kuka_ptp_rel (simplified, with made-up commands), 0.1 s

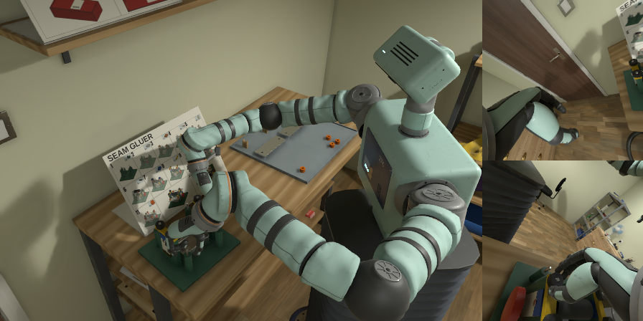R joints 67 36 -51 65 133 -98 -43, 525 -98 159, 0 1 -100, -32 95 1, 22, tips 13 21 105, 21 56 106, 5 54 105. L joints 94 71 -75 101 99 -82 79, 558 233 347, 0 0 -100, -100 0 0, 21, tips 13 -16 104, 13 -62 105, 5 -37 62. Torso joints 311. Base. Camera 462 763 992, -3 -79 -61, -100 4 0

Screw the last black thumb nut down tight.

R: PTP_REL {A1 -1.56, A2 2.23, A3 0.18, A4 4.62, A5 -4.02, A6 5.81, A7 5.46}
R: GRIP(6.2)
R: SET_thumb({thumb_x 0.2, thumb_y 6.6, thumb_z -0.7})
R: SET_index({index_x -0.9, index_y -5.0, index_z -0.8})
R: SET_middle({middle_x 0.0, middle_y 2.5, middle_z -0.8})
L: PTP_REL {A1 0.04, A2 -0.03, A3 -0.01, A4 0.03, A5 0.00, A6 -0.05, A7 0.07}
L: GRIP(20.8)
